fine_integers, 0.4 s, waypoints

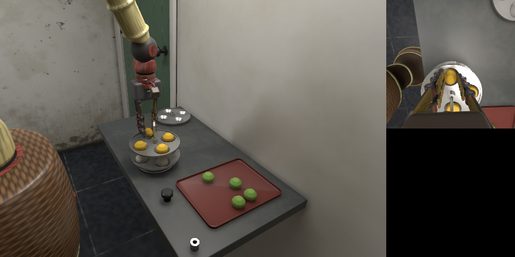R 504 71 877, 0 0 -100, 98 -17 0, 30. Base. Camera 87 -620 1323, 59 64 -49, 75 -66 4
50400,7149,87691,-24050,-20178,63,3024,0,0,0

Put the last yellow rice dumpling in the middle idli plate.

50253,6791,87301,-24050,-20177,71,2828,17,17,1
